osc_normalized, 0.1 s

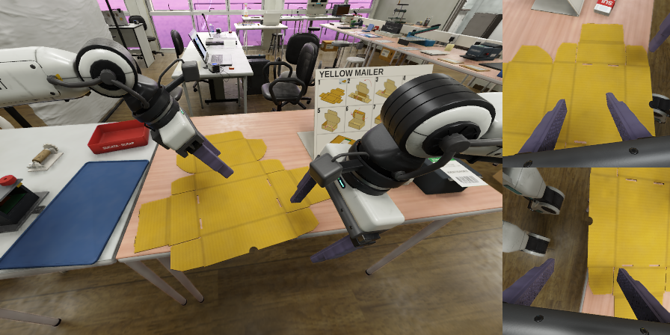R 334 -112 905, 10 21 -97, 97 18 14, 110. L 478 76 944, 23 -44 -87, -87 -49 2, 70. Base. Head 0 44. Camera 152 0 1242, 72 0 -70, 0 -100 0

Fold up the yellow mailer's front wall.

[0.006, -0.006, -0.008, -0.061, -0.011, 0.033, -0.72, 0.000, 0.000, 0.000, 0.000, 0.000, 0.000, -0.09, 0.000, 0.000, 0.000, 0.000, 0.000]
